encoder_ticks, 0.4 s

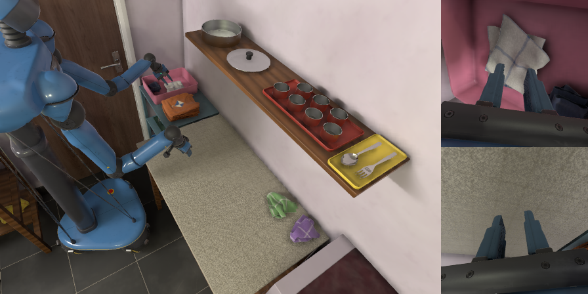R joints 12 8 117 12 -105 -32, 518 -263 98, 35 13 -93, -42 91 -4, 30. L joints 18 33 75 9 -79 70, 708 383 95, 50 0 -87, -87 5 -50, 31. Torso joints 646. Base. Camera 136 -1064 1147, 40 53 -75, 84 -53 7
2182,2134,3381,2181,850,1684,30,2252,2427,2897,2152,1146,2841,31,646,0,0,2048

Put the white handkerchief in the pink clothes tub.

2183,2134,3380,2181,850,1684,30,2191,2542,2828,2102,1035,2845,40,646,0,0,2048
